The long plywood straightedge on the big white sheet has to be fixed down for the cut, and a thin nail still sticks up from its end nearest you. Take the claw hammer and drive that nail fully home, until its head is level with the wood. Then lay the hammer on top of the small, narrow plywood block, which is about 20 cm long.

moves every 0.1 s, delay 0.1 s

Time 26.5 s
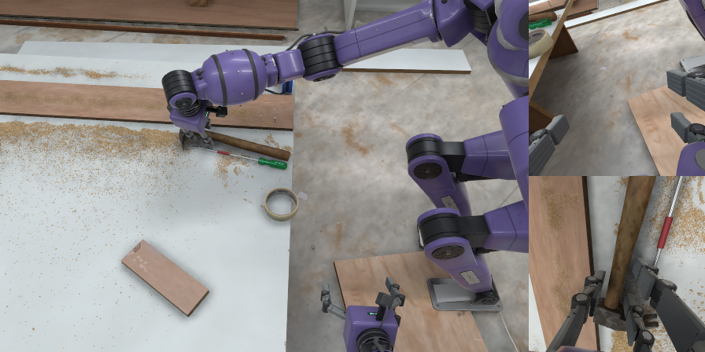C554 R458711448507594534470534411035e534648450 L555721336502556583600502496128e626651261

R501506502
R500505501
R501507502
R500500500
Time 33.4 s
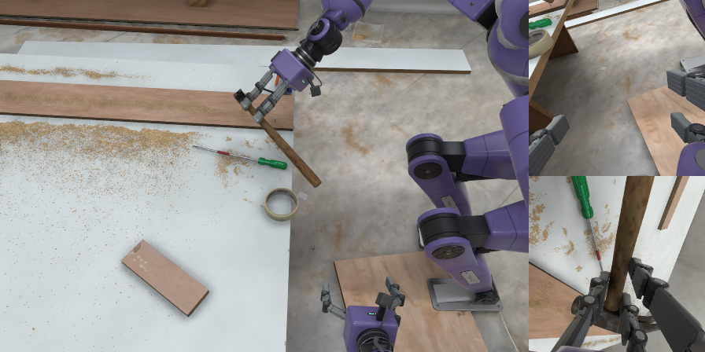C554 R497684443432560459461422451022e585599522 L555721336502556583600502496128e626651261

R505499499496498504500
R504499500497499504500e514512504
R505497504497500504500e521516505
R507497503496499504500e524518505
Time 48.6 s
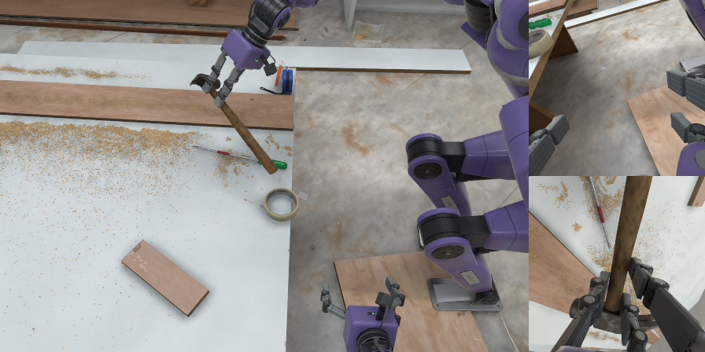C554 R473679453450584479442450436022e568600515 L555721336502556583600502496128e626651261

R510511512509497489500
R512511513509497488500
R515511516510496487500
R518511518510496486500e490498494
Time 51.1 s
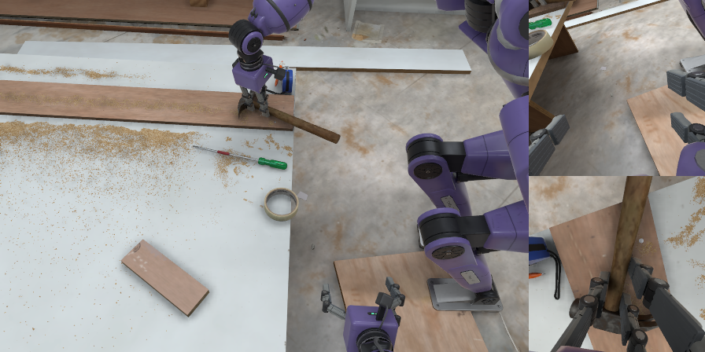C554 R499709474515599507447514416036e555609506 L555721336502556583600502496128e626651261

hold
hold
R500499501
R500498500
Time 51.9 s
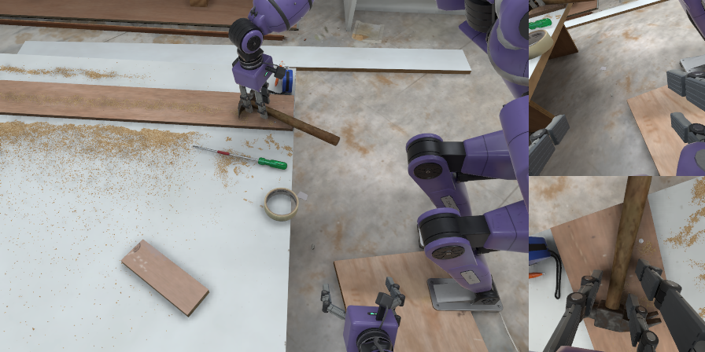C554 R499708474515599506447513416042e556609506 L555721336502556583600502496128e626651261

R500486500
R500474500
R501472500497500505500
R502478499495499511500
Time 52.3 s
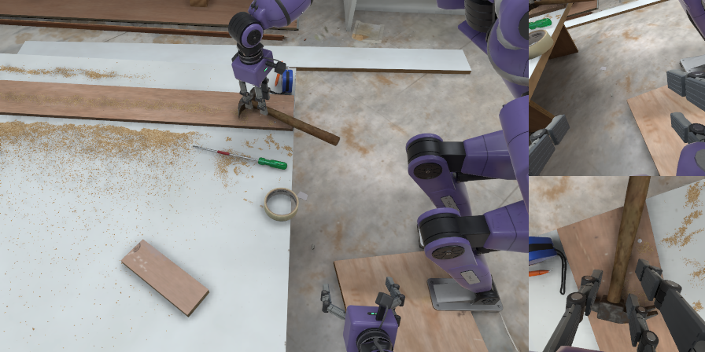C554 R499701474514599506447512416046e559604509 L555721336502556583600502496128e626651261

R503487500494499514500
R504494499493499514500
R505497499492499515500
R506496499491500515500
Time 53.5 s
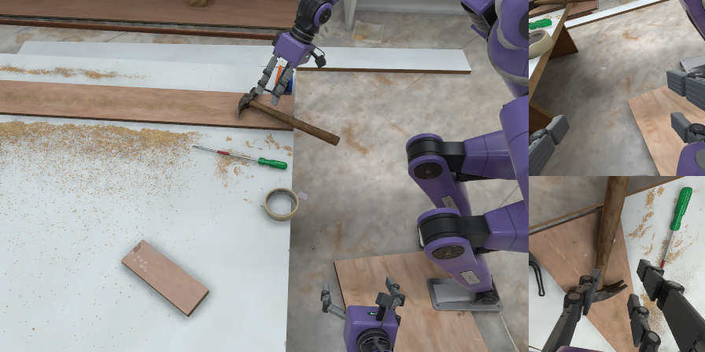C554 R511694471452581465459444428046e594586522 L555721336502556583600502496128e626651261

R511503500491502509500
R508503499493501506500
R510503495493499503500
R512503495493499502500
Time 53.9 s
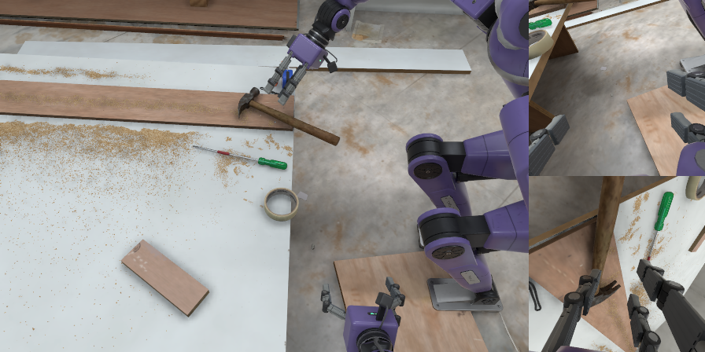C554 R515695471444571458464433435046e596585523 L555721336502556583600502496128e626651261

R512504497492500504500
R515505497489500506500
R521508496486499507500
R524509495485499507500
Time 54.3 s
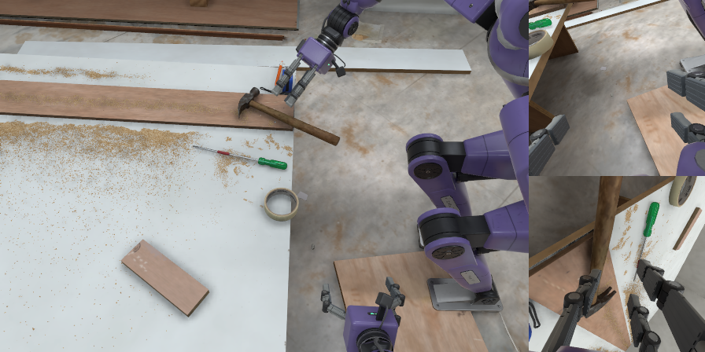C554 R521697469440560447469422446046e596588523 L555721336502556583600502496128e626651261

R525510495485499507500
R526511496485498507500e491524501 Le499500500
R526511497484498507500e488527500
R524511497484497507500e486532498
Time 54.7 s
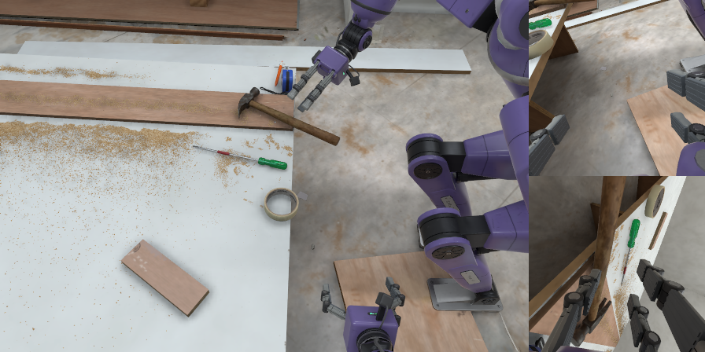C554 R534702467436536433481407468046e592598524 L555721336502556583600502496128e626651261

R520514493486497506500e485537496
R503519483491498505500e481537493
R488523475495499503500e483534492
R483519477e488526493
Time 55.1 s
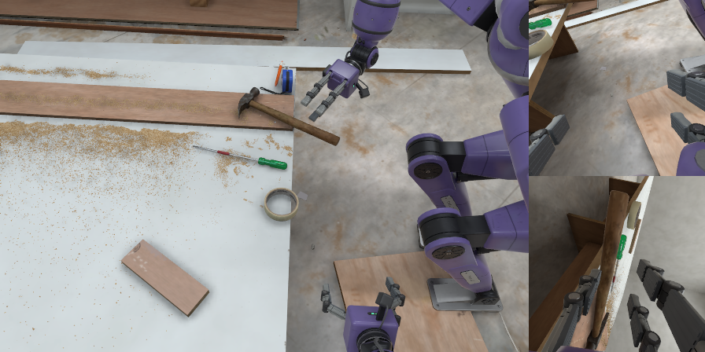C554 R536709461436521426489402483046e585614521 L555721336502556583600502496128e626651261

R487512484e491513495
R493505492
R498502498
hold
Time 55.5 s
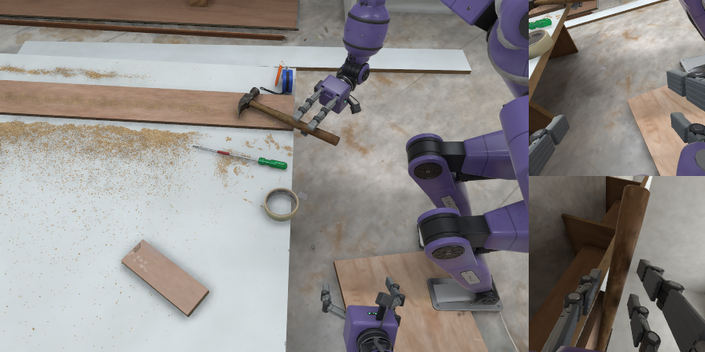C554 R533713457436520426489402483046e583618519 L555721336502556583600502496128e626651261

hold
R500500500500500500460
R500500500500500500460
R500500500500500500460
R500500500500500500460
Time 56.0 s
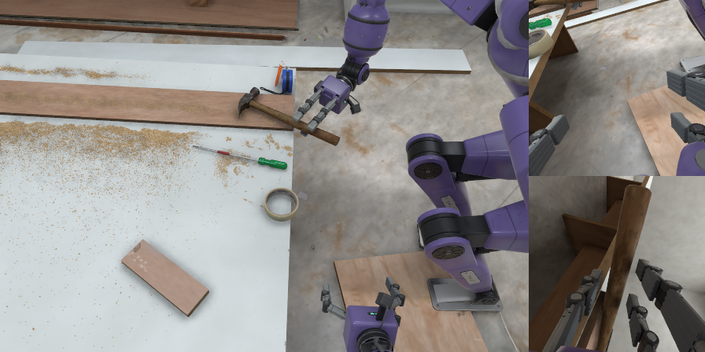C554 R533713457436521426489402483029e583618519 L555721336502556583600502496128e626651261

R500500500500500500471
R501501500500500499500
hold
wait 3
R500485500497500500500
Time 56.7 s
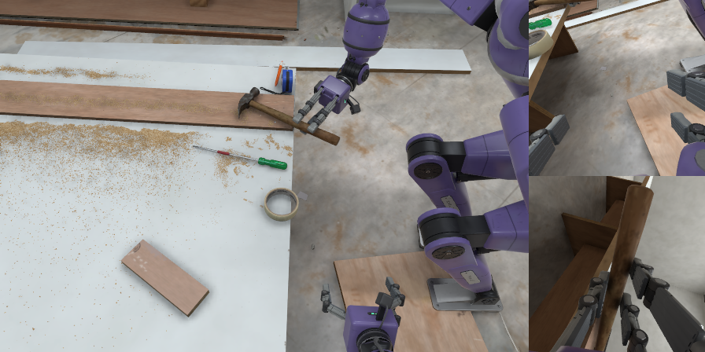C554 R533713457436520426490402482023e582618519 L555721336502556583600502496128e626651261

R499469499494500501500
R494457493494501505500
R491456484494500508500
R486469471496500507500
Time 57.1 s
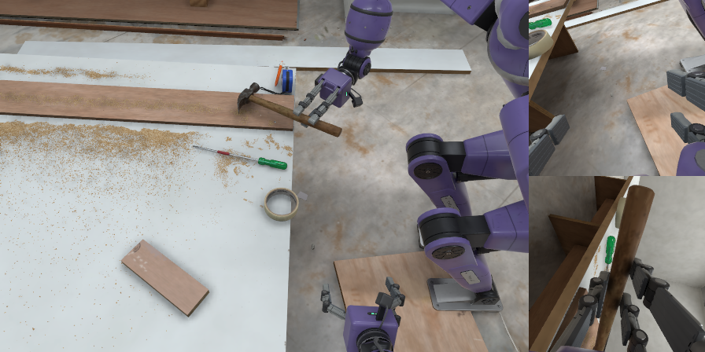C554 R531697453435511425491401493023e585610521 L555721336502556583600502496128e626651261

R482486460
R480495454500500503500e483517492
R479498454e480519490
R479498454501501502500e480519489
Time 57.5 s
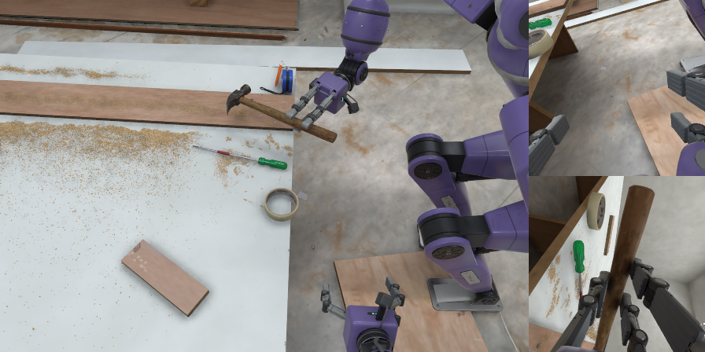C554 R523694434434508425493400495023e579615519 L555721336502556583600502496128e626651261

R479498454
R480498454
R480499455502500503500
R480499455e478524481
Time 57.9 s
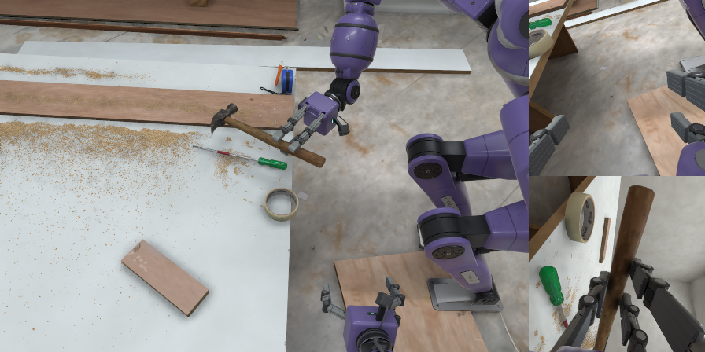C554 R515693416433508426493400495023e571625513 L555721336502556583600502496128e626651261

R479499454502501502500e476522479
R479498454e477522477
R480498454e478522475
R479498454e478522472
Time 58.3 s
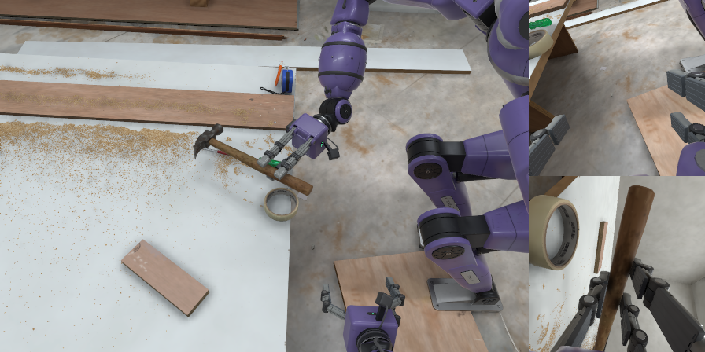C554 R505693393433508427493400495023e561635502 L555721336502556583600502496128e626651261

R479499455501501502500e477521469
R479498455e477520467
R480499455502501502500e478518465
R479498455502501503500e478515463
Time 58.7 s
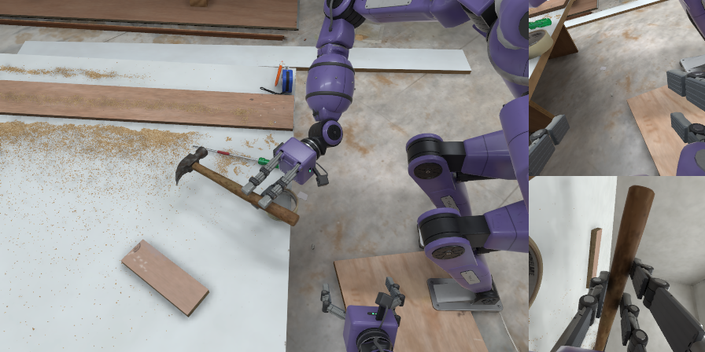C554 R497693375432508427493400496023e551644488 L555721336502556583600502496128e626651261

R479499454e479513462
R479499454502501502500e480512459
R479498455e481510458
R479498455e483508457
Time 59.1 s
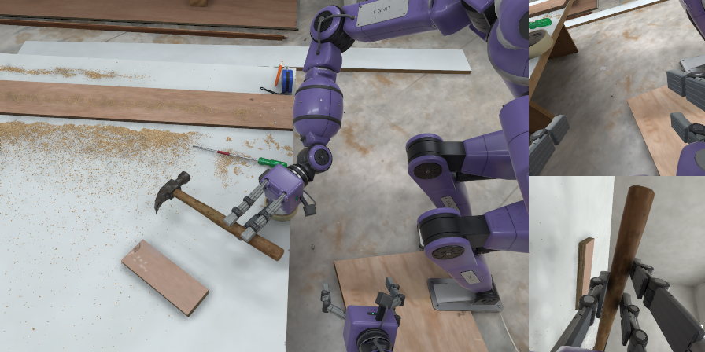C554 R488693355431508428493400495023e542649470 L555721336502556583600502496128e626651261

R479499455502501503500e485507455
R479499455e487506453
R480501456502502502500e489504453
R482513461505502500500e492503454
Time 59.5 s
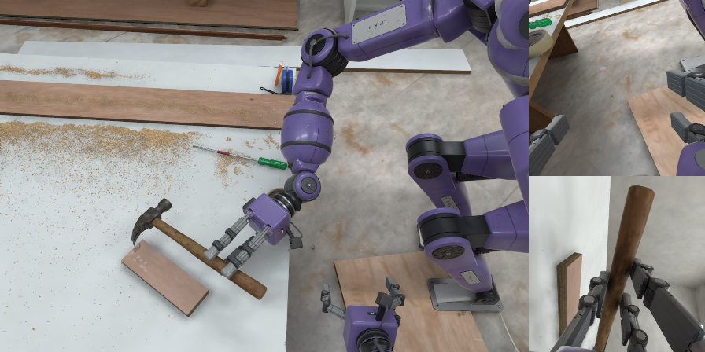C554 R478693334430508429493400495023e537652450 L555721336502556583600502496128e626651261

R486524468507501498500e496503459
R492528483508500497500e499503473
R497525496507500498500e500502486
R499515502505501500500
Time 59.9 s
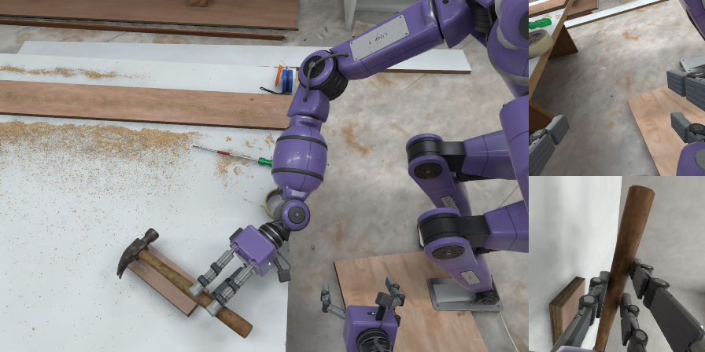C554 R474703323431518430487402488023e536653438 L555721336502556583600502496128e626651261

hold
hold
R500499501502500503500
R500499501502500504500
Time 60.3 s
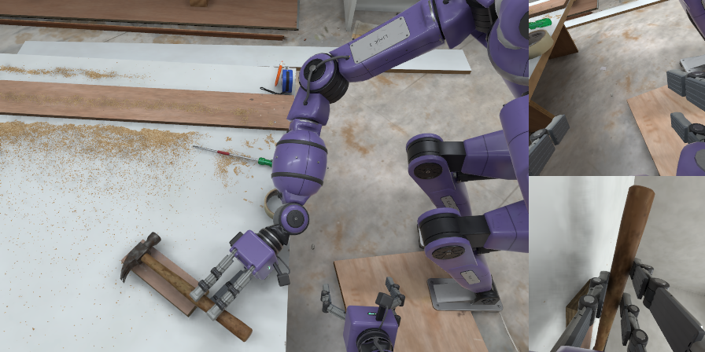C554 R474706323431520431486402486023e536653437 L555721336502556583600502496128e626651261

hold
hold
hold
R500501499502500503500
R501503499
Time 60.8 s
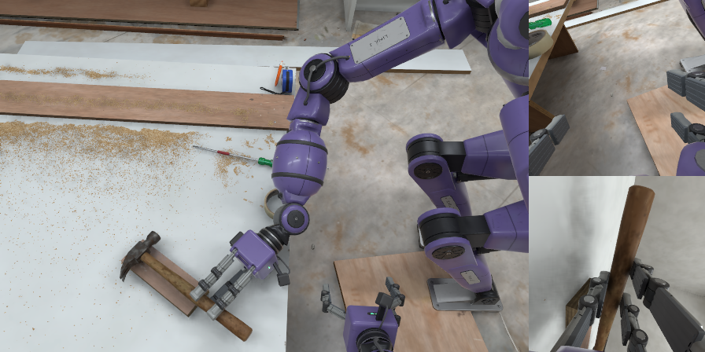C554 R474706323430519431488402485023e537654437 L555721336502556583600502496128e626651261

R502505498
R502505499501500502500
R502504498
R501504499501500503500
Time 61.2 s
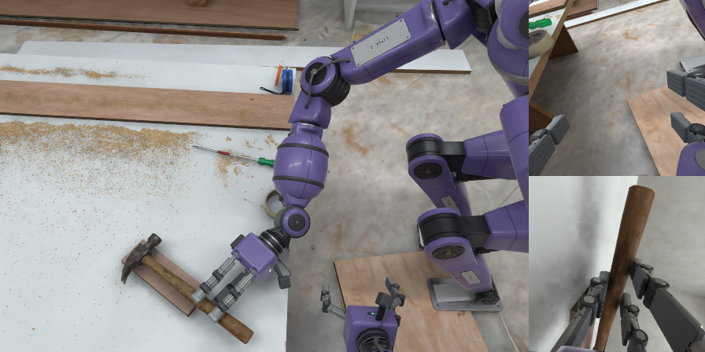C554 R474708322430519431488402485023e538655436 L555721336502556583600502496128e626651261

R501504499
R501504500
R500504500501500502500
R500505500
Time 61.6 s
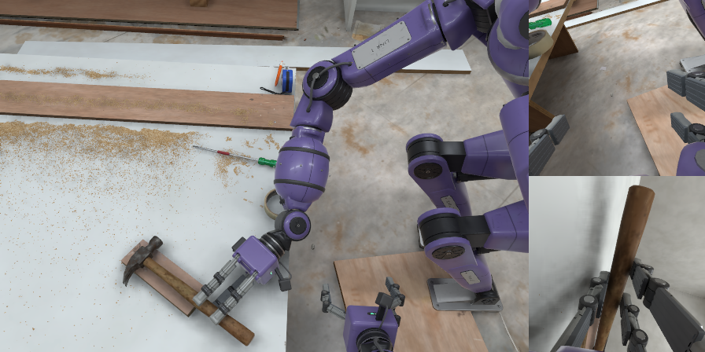C554 R475710322430518431490402485023e539657435 L555721336502556583600502496128e626651261

R500505500
R500506500
R500498500501500501500
hold
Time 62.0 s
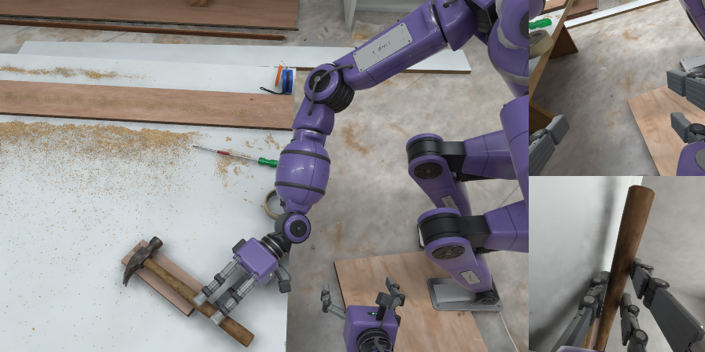C554 R475711322430517431491402485023e540658434 L555721336502556583600502496128e626651261

hold
R500499500
hold
hold
R500500500499500499511
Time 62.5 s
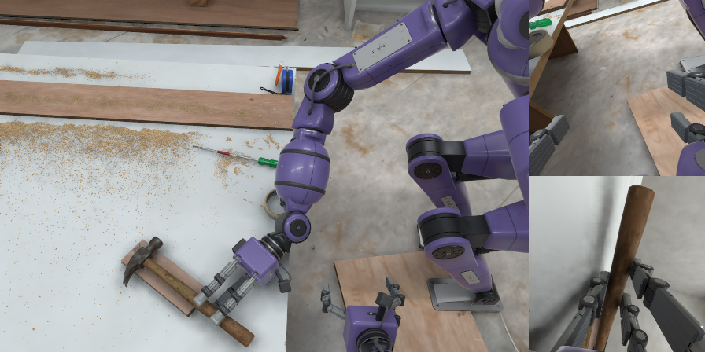C554 R475711322430518431491402484023e540658434 L555721336502556583600502496128e626651261

hold
hold
hold
hold
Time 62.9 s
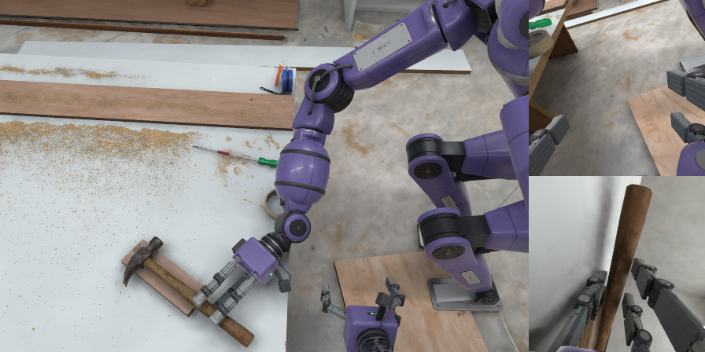C554 R475711322430517431490402485034e540658434 L555721336502556583600502496128e626651261

hold
hold
Re492489497
Re487482494
Re487482491
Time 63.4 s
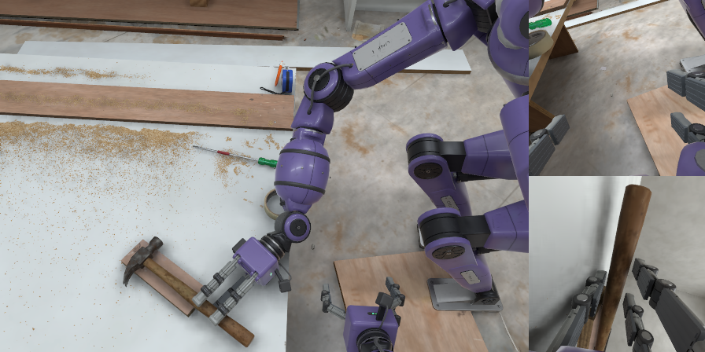C554 R475711322430518431490402485034e537654433 L555721336502556583600502496128e626651261

Re489483491
R500500500501496498500e488481496
R499499500503491494500
R498498500505488492500
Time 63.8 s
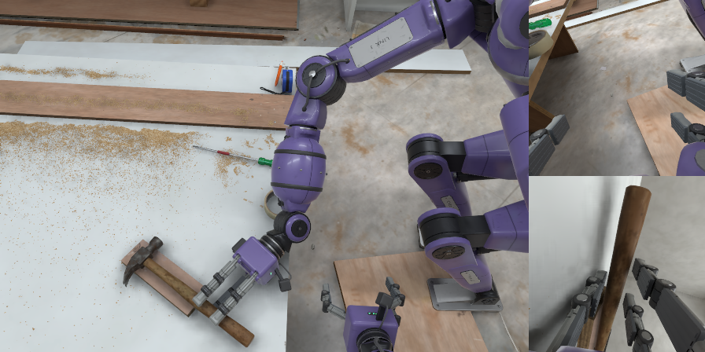C554 R475711322435522427487402483034e532646432 L555721336502556583600502496128e626651261

R499498500505486492500
R499498500505487492500
R499499501505488491500
R500498499505488490500
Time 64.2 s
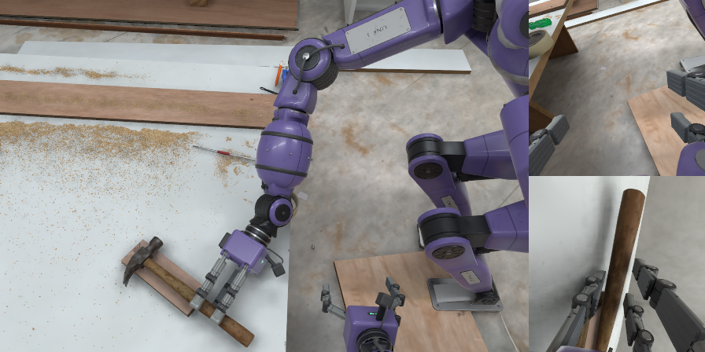C554 R475710322454535418479406472034e528640436 L555721336502556583600502496128e626651261

R497500501507491490500e505509510
R497500502508492491500
R500499501508493490500e500499500
R501499501510496490500
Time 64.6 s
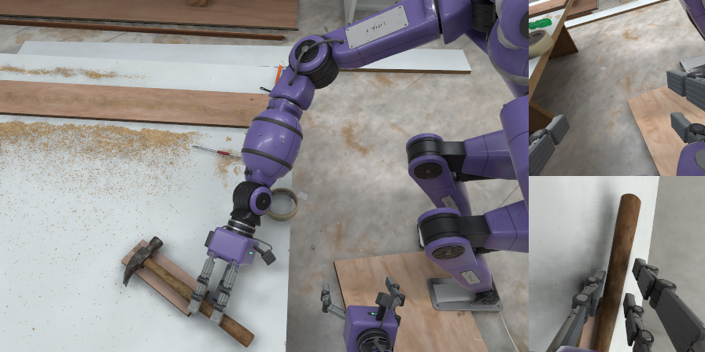C554 R474710322471550418470414458034e530643438 L555721336502556583600502496128e626651261

R500498498512500491500
R500500500514502491500e481450473
R498499501515502492500
R499499501515502493500
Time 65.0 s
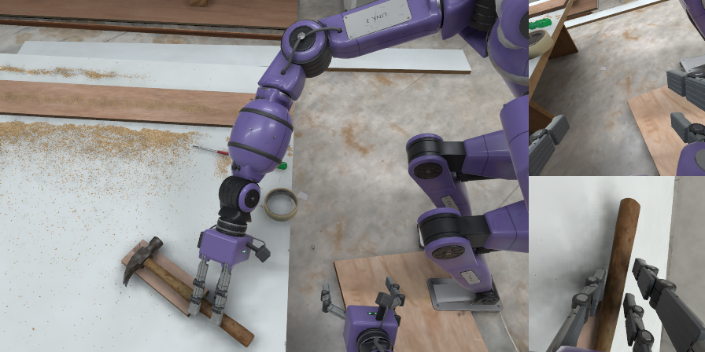C554 R474710322478566428460426445034e522623428 L555721336502556583600502496128e626651261

R499498499515502493500
R499498499515502493500
R500498499515502493500
R500495500512501494500
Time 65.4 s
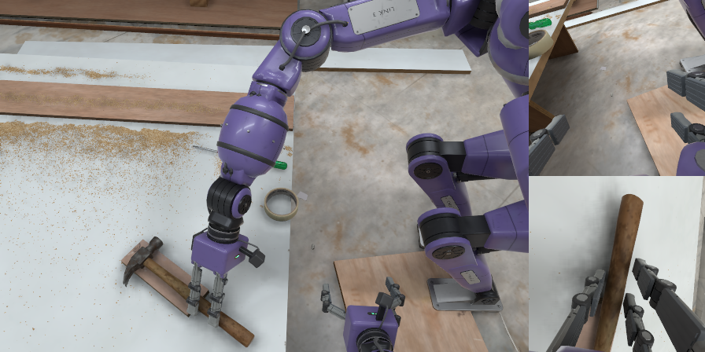C554 R473709322484584448450447431034e521614416 L555721336502556583600502496128e626651261

R502487505507500496500
R504479511e495472509
R508470513e493463516
R513466512500500500500e495458517
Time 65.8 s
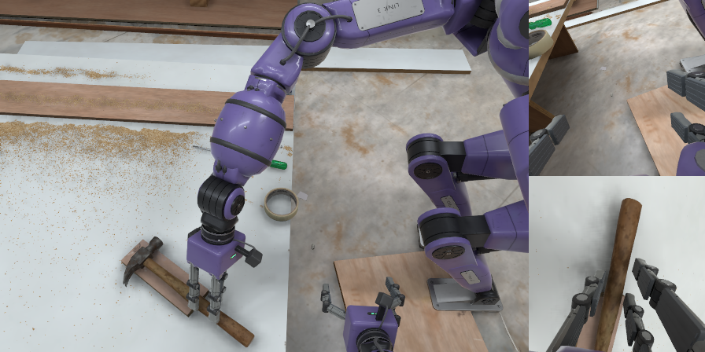C554 R475700326487587453449453428034e520603418 L555721336502556583600502496128e626651261

R519467508e498458514
R521473503
R513486500
R504496499
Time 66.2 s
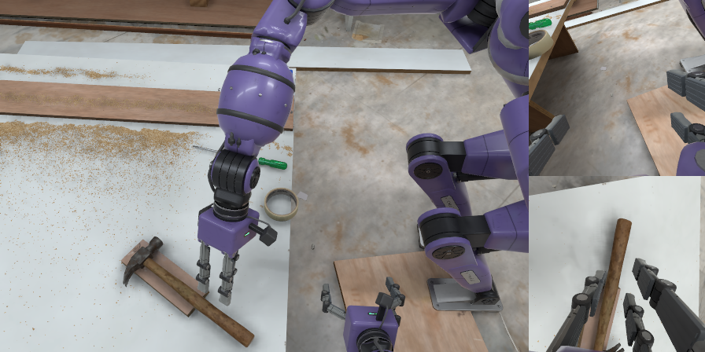C554 R482689328486587453449453428034e519588421 L555721336502556583600502496128e626651261

hold
hold
R500500500
hold
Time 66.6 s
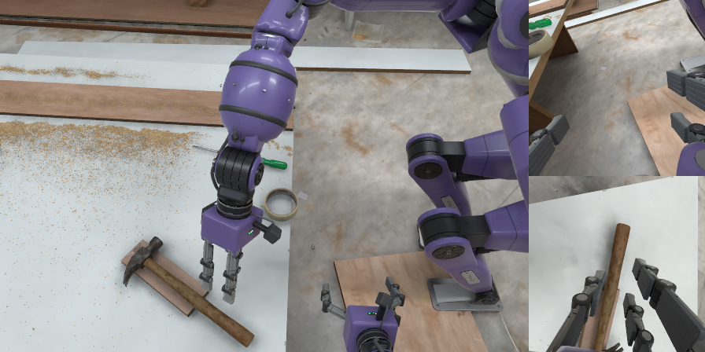C554 R483689328487587453449453428034e519589421 L555721336502556583600502496128e626651261

Re499506505
R500500499e498516512
Re498522516
Re498528515
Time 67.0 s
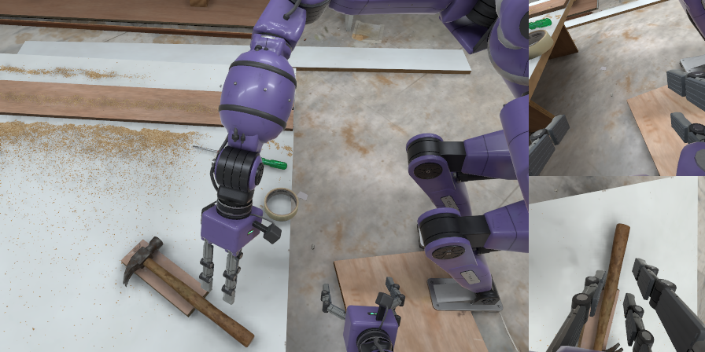C554 R483689328487587453449454428034e519595426 L555721336502556583600502496128e626651261

R500500500e500529517
Re501530514
Re502532511
Re504533511
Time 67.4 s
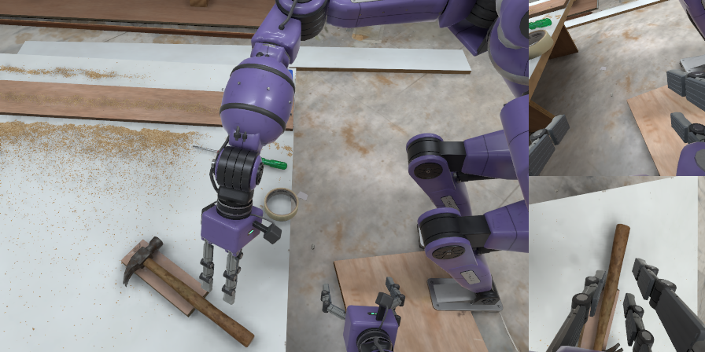C554 R483689328487587453449454428034e519608432 L555721336502556583600502496128e626651261

Re505534508
Re507534507
Re508534503
R504497503500500500540e507525507
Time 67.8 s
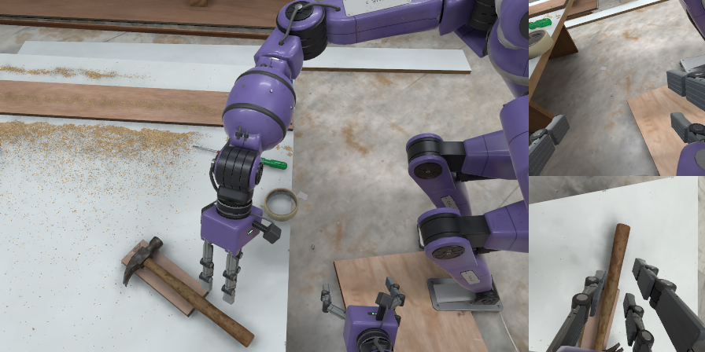C554 R483689328487587453449454428034e522623434 L555721336502556583600502496128e626651261

R511491509500500500540e503509514
R518484514500500501540e500495522
R524481517500500500540
R526480519500500500540
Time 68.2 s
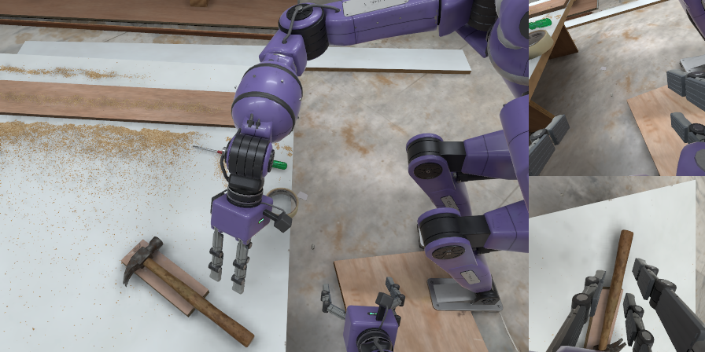C554 R491681335486587453449453428049e522623443 L555721336502556583600502496128e626651261

R526479519500500499540
R523481517500500499540
R518486513500500499540
R512492508500500499531
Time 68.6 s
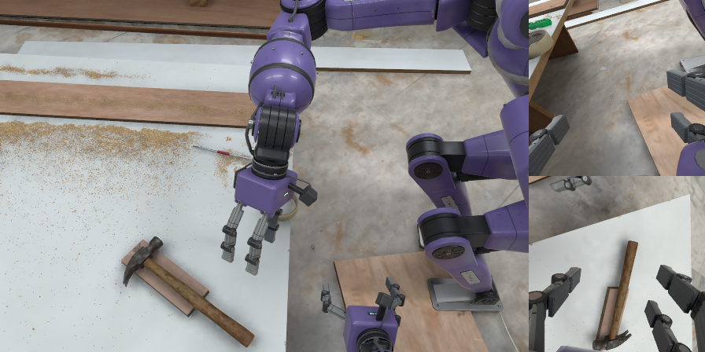C554 R499675341486587453449453428110e523620453 L555721336502556583600502496128e626651261

hold
hold
hold
hold
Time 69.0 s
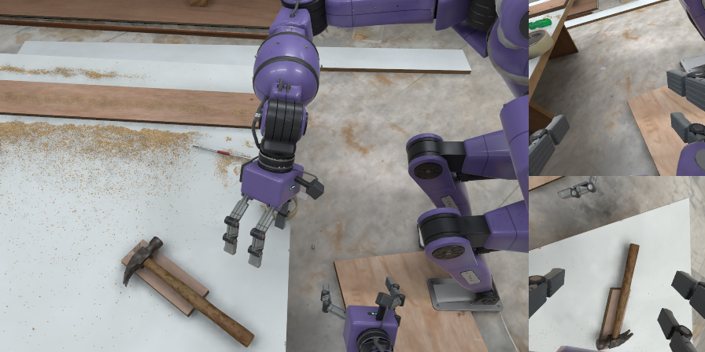C554 R501674342487587453448453428128e523620454 L555721336502556583600502496128e626651261

hold
hold
hold
hold
